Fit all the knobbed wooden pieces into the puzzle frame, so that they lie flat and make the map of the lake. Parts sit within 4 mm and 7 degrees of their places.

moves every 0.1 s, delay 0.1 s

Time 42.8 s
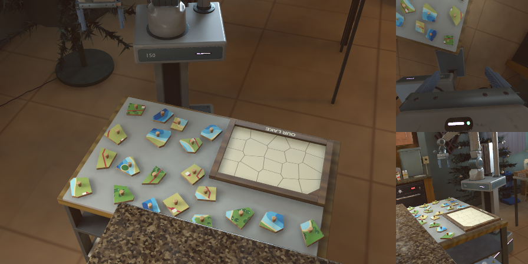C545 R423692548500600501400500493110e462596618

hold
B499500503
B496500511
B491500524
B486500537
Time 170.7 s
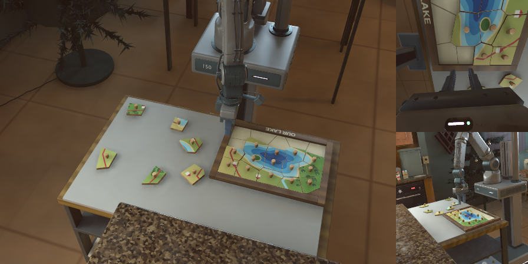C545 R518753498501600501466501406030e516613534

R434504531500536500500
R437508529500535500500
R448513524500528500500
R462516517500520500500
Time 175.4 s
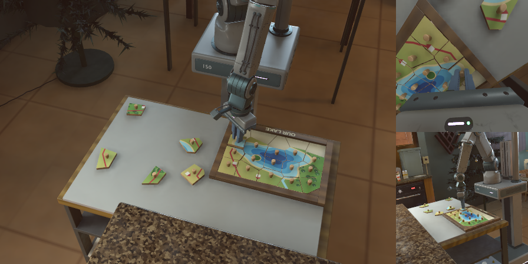C545 R532760490501600501442499582011e546621523

R499505500
R500505500
hold
hold
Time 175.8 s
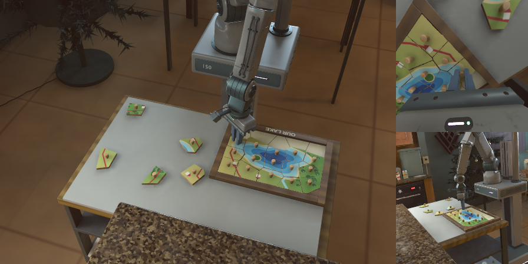C545 R532761490501600501442500582011e546622522

R500501500500500500519
hold
hold
hold
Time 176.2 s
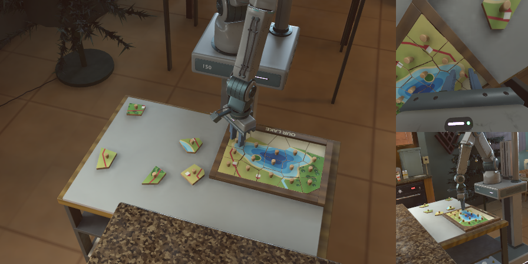C545 R532762490501600501442500582030e546622522

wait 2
R500495500
R499490500
R495485503500501500500
R487482507500503500500
R471484515500507500500
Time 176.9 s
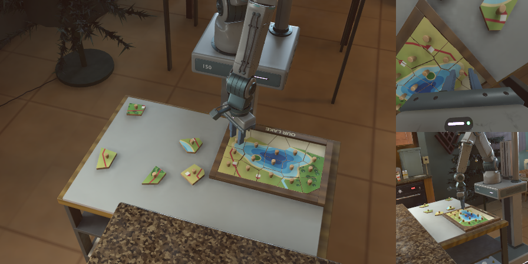C545 R530757491501600501443500582030e545618526

R455488522500511500500
R443494528500514500500
R439498531500515500500e463495505
R437500532500516501500e462498504
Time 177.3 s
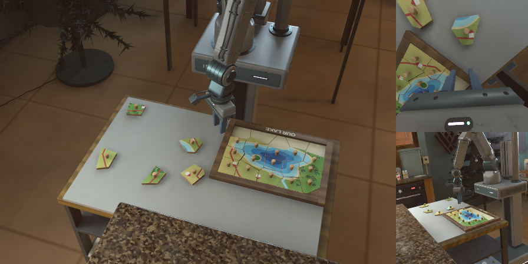C545 R511753500501600501457500591030e531614529

R436500532500516501500e460499504
R436500532500516501500e459501505
R437500533500516500500e460503505
R437500532500515500500
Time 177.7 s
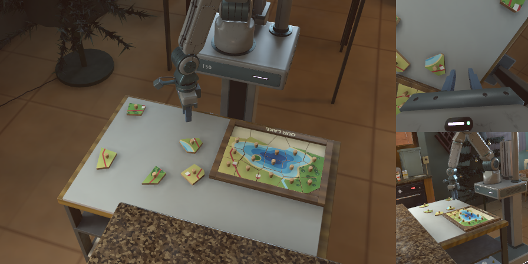C545 R484753512501600500480500598030e514615531

R437501532500515501500
R437504532500516501500
R440508531500515500500
R451513525500512500500
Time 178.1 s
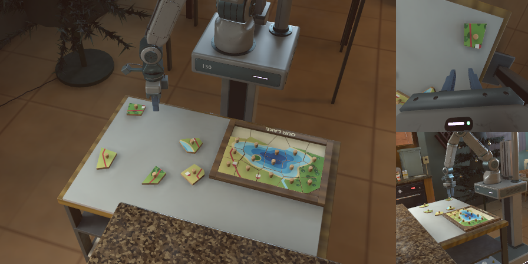C545 R457754525501600500503500600030e497619533

R465516518500509501500
R482516509
R493515503
R498512500
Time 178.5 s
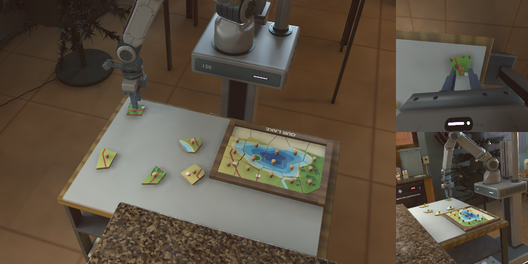C545 R444761531500600500513500599030e486625533

R500508499500500500500
R500504500
hold
hold
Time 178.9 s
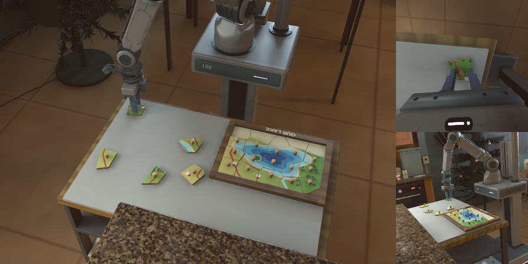C545 R444764531500600500513500599030e485627532

hold
R501500500500500500470
hold
hold
hold
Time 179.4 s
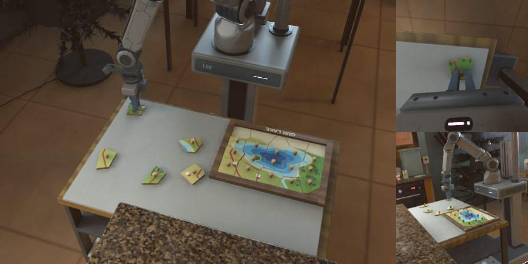C545 R444764531500600500513500599011e485627532

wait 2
R500493500
R501486500
R506478498500497500500
R513475495500492500500
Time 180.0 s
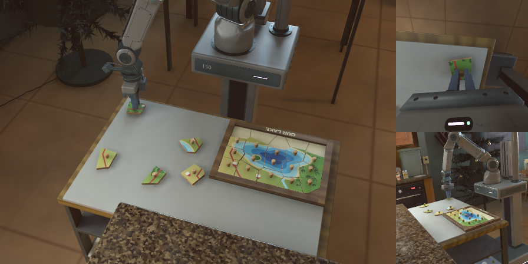C545 R445760531500600500513500599011e489623533

R530477490501483500500
R548483484501474500500
R560491479500467500500
R565497477500464500500
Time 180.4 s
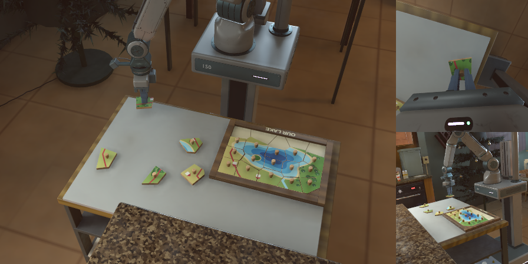C545 R460751526500600500484500599011e502614537

R567500477500463500500
R568500477500463500500
R568500477500463499500
R567500477500463499500
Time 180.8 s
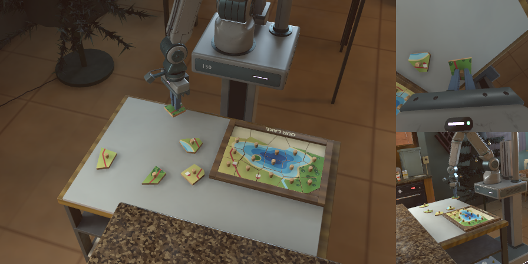C545 R488751518500600500435500576011e516610538

R567500477500463499500
R567500477500463500500e539499495
R567500476500463500500e540501495
R568500476500462500500e538503497
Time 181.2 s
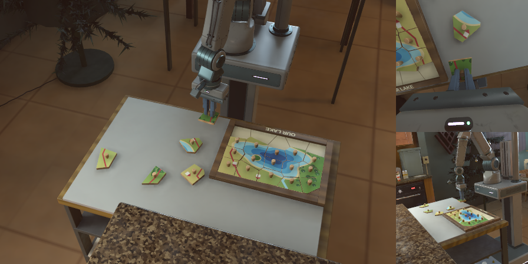C545 R520751508500600500403500525011e532610536

R567500477500463499500e535504497
R567499477500463499500
R567499477500463499500
R567500477500463500500
